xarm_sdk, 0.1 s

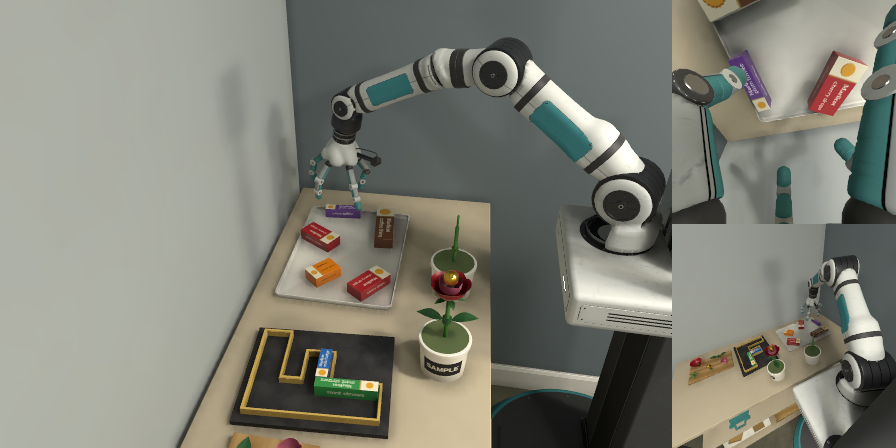R 723 -248 142, 16 -5 -99, 91 40 13, 118, tips 0 -67 147, 112 -36 130, 40 54 147, -40 54 147, -111 -36 131. Base. Camera 383 1136 1001, 20 -80 -57, -97 -22 -3
arm.set_servo_cartesian([723.1, -248.3, 141.6, 172.5, 6.6, 112.8])
arm.set_gripper_position(635)
arm.move_thumb(0.0, -67.2, 146.7)
arm.move_index(111.6, -36.0, 130.5)
arm.move_middle(39.6, 54.1, 146.6)
arm.move_ring(-39.6, 54.2, 146.9)
arm.move_little(-110.9, -35.7, 131.1)
base.move(0.0, 0.0, 0.0)

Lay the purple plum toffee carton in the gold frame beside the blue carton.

arm.set_servo_cartesian([719.8, -278.9, 125.2, 178.0, 2.0, 114.0])
arm.move_thumb(0.0, -67.3, 146.7)
arm.move_index(112.8, -36.7, 129.9)
arm.move_middle(39.9, 54.3, 146.5)
arm.move_ring(-39.8, 54.3, 146.9)
arm.move_little(-113.9, -36.6, 128.0)
base.move(0.0, 0.1, 0.0)
